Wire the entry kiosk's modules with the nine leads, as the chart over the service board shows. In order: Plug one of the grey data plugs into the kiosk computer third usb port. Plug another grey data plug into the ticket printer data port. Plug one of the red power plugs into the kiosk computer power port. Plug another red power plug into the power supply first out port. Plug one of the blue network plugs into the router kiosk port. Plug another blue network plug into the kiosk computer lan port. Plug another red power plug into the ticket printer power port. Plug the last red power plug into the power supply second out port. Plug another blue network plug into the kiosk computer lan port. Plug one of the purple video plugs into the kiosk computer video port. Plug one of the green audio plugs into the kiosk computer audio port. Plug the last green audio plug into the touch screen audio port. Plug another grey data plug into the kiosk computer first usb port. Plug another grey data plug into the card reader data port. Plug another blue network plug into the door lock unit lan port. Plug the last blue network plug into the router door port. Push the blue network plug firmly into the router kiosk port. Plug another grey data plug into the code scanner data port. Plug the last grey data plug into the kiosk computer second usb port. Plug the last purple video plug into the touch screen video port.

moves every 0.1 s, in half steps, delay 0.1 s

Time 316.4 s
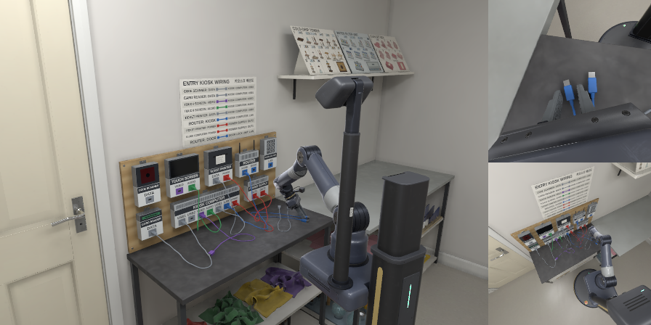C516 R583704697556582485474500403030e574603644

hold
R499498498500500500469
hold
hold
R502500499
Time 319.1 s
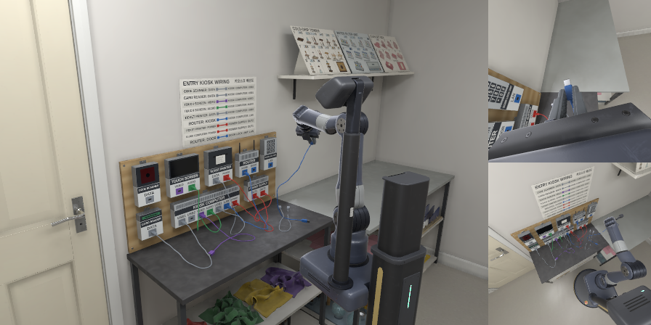C516 R588591692533567567590501456013e602555574

R503388501520464492500
R502404499517470495500
R503422501516474496500
R501434502514478497500
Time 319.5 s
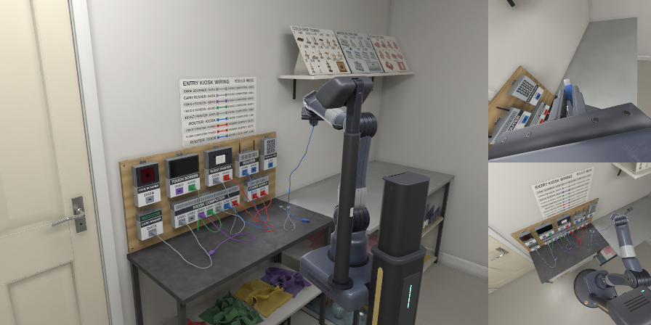C516 R588570692518555581598500479013e605555566

R500442500512482497500
R500440500510482498500
R502442499511482500500
R500444500511482500500
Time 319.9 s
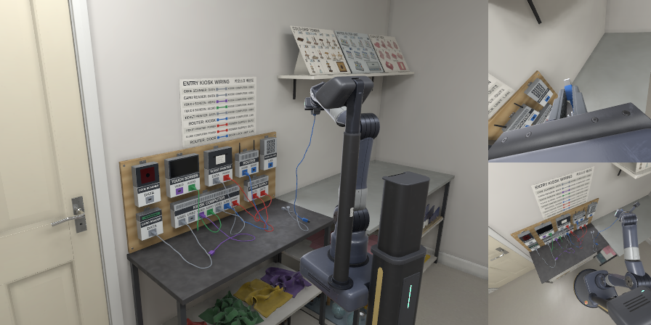C516 R588557692507548587600500492013e606555563

R499442498511480500500
R499438498511480500500
R499424498515476500500
R499408498518470501500
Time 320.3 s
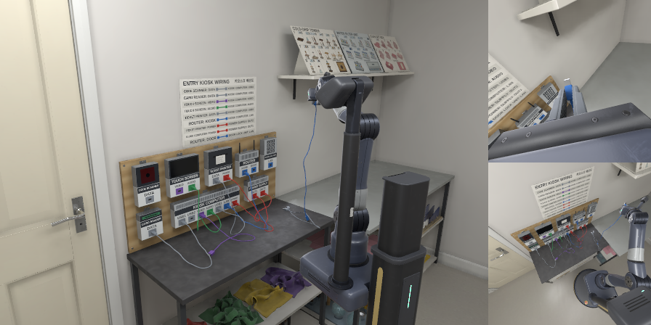C516 R587543692492541591600500508013e605555563

R498386496521462504500
R498378494522460506500
R498400494519468505500
R498432496514476503500
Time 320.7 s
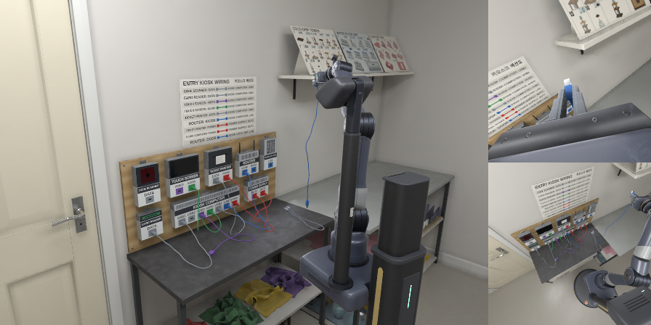C516 R587520691467527591594500534013e604555570

R497466499
R500490500503496501500
hold
hold
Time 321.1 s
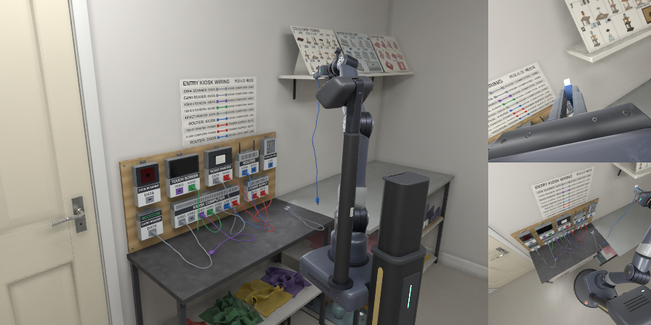C516 R587515691462523589592500539013e604555573

hold
hold
hold
R500500500
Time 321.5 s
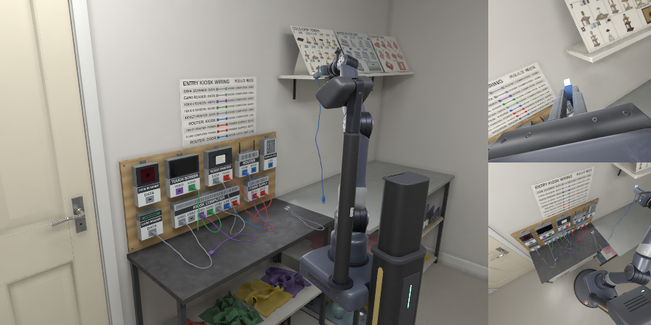C516 R587515691462523589592500539013e604555573

R499500503
hold
hold
hold
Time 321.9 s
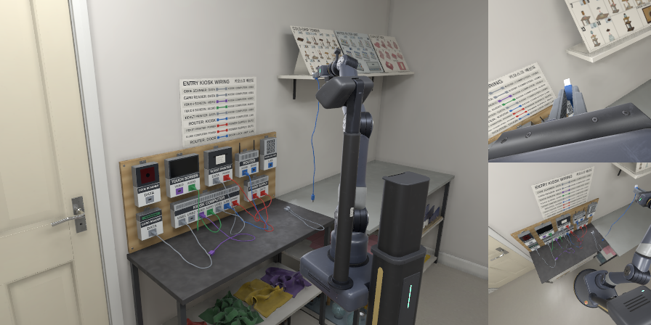C516 R587515691462523589592500539013e604555573

hold
hold
R502500499
hold
